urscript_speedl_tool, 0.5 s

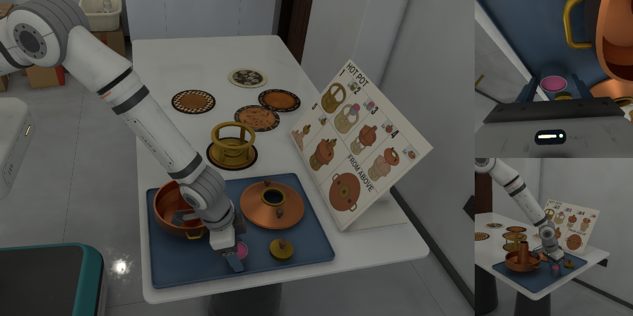R 45 740 526, 36 93 1, -2 0 100, 68. Camera 771, 4 65 76, 100 -6 0

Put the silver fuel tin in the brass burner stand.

speedl(in_tool([-0.001, 0.000, 0.000, 0.00, 0.00, 0.00]), a=5)
rq_move(166)
